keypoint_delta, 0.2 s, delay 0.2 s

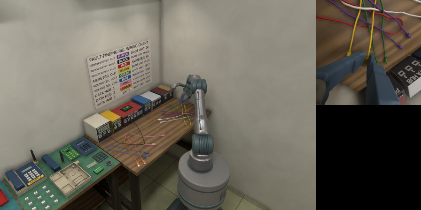R 196 1028 1769, -35 94 -1, -94 -35 -4, 10. Base. Camera 1087, -1 51 86, 100 1 0

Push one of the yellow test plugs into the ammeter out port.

R500394460508502509516507505 B500500500
